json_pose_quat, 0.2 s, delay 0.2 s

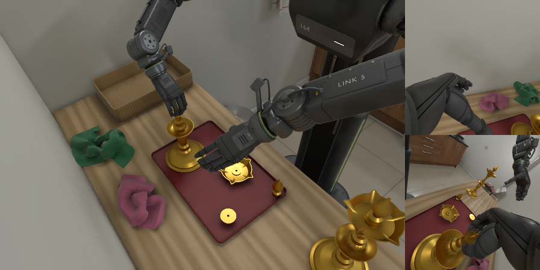R 527 -176 1085, 1 0 -100, -10 100 0, 27, tips 13 19 104, 18 59 105, 3 58 105, -10 58 102, -23 61 92. L 572 80 1178, 6 -64 -77, -100 -9 0, 81, tips 13 10 103, 18 -89 104, 3 -89 105, -11 -90 102, -24 -88 86. Base. Camera 815 431 1696, -34 -57 -75, -80 59 -8
{"right": {"position": [0.527, -0.176, 1.085], "rotation": [0.004, -0.049, 0.999, -0.001], "gripper": 0.027, "thumb": [0.013, 0.019, 0.104], "index": [0.018, 0.059, 0.105], "middle": [0.003, 0.058, 0.105], "ring": [-0.010, 0.058, 0.102], "little": [-0.023, 0.061, 0.092]}, "left": {"position": [0.572, 0.080, 1.178], "rotation": [0.230, 0.694, -0.634, 0.251], "gripper": 0.081, "thumb": [0.013, 0.010, 0.103], "index": [0.018, -0.089, 0.104], "middle": [0.003, -0.089, 0.105], "ring": [-0.011, -0.090, 0.102], "little": [-0.024, -0.088, 0.086]}, "base": [0.000, 0.000, 0.000]}

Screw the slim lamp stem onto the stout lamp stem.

{"right": {"position": [0.527, -0.175, 1.085], "rotation": [0.003, 0.176, 0.984, -0.001], "gripper": 0.023, "thumb": [0.013, 0.022, 0.104], "index": [0.018, 0.056, 0.105], "middle": [0.003, 0.055, 0.105], "ring": [-0.010, 0.053, 0.102], "little": [-0.023, 0.053, 0.092]}, "left": {"position": [0.572, 0.080, 1.179]}}
